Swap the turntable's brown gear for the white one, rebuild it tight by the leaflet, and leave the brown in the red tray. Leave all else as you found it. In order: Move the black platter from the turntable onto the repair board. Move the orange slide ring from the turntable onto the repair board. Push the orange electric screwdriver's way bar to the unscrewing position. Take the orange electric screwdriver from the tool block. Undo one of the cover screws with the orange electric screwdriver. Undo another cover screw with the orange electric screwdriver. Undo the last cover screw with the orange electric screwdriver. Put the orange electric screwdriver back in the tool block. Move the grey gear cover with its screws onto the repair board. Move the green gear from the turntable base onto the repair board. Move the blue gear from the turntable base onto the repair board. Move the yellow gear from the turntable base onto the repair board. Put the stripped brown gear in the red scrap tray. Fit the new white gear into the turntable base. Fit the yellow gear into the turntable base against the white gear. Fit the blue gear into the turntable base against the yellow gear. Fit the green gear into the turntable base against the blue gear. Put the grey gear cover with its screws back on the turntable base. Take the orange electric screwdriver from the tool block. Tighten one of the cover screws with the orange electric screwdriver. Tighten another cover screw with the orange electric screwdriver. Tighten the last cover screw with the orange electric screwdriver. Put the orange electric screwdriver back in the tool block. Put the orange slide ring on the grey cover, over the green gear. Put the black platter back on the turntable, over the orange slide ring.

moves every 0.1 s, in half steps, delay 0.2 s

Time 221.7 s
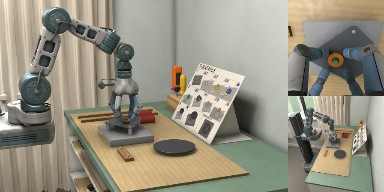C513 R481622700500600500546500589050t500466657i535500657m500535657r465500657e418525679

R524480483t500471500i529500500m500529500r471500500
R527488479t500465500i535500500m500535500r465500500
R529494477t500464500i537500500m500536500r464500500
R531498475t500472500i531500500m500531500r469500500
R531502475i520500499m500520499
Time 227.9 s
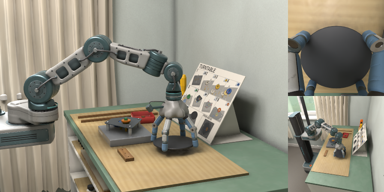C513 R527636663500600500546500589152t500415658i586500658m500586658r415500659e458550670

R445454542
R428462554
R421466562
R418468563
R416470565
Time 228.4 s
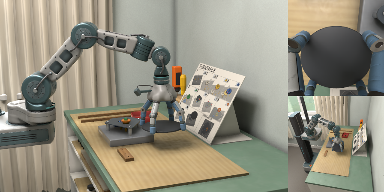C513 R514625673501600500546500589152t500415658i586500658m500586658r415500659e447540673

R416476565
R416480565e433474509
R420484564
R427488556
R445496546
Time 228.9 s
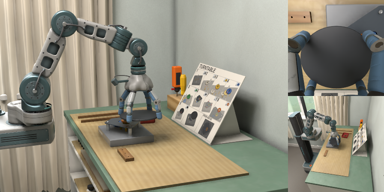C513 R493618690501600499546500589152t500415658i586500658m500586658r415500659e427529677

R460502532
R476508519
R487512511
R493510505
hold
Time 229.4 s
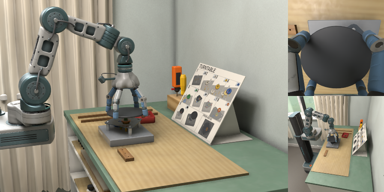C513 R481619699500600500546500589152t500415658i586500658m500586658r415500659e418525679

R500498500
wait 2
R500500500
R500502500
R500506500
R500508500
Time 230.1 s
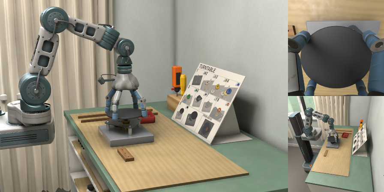C513 R481620700500600500546500589152t500415658i586500658m500586658r415500659e418525679

R500508500
R500508500
R500508500
R500508500
R500506500
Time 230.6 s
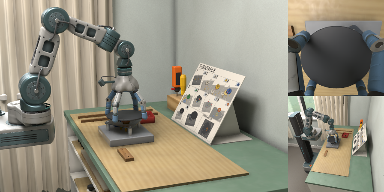C513 R481622700500600500546500589152t500415658i586500658m500586658r415500659e419526679

hold
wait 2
R500500500t500507501i490500502m501489502r510500502
Rt500501500i501500500m500501500r501500500
Rt500498500i502500500m500502500r498500500
Rt500496501i504500501m500504501r496500501
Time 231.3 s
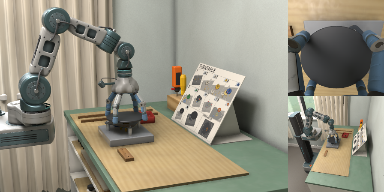C513 R481623700500600500546500589153t500415658i586500658m500586658r415500658e419526679

Rt500494500i504500500m500504500r495500500
Rt500495500i504500500m500504500r495500500
Rr497500499
Rt500499500
hold
Rr499500500
R500490500t500499500
R500474500r499500500
R496456502
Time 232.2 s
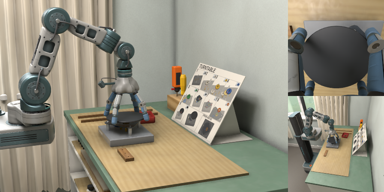C513 R481622700500600500546500589160t500407658i593500658m500593658r407500658e419526679

R490442501
R476432501
R457428503
R445428504
R441434504
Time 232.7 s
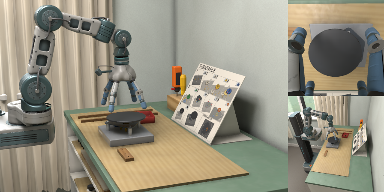C513 R476607700501600500546500589160t500406658i593500658m500593658r406500658e410523676

R447444504
R457456503
R473472503
R488488501
hold
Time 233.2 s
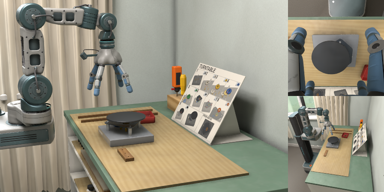C513 R464593701501600500546500589160t500406658i593500658m500593658r406500658e398522672

hold
hold
hold
hold
hold
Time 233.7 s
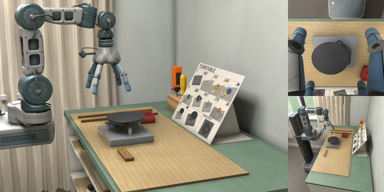C513 R463593701500600500546500589160t500406658i593500658m500593658r406500658e397522672

hold
hold
hold
hold
hold
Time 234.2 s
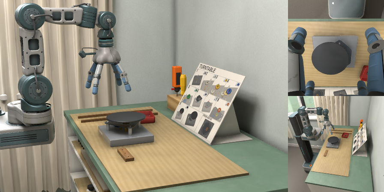C513 R463593701500600500546500589160t500406658i593500658m500593658r406500658e398522672

done
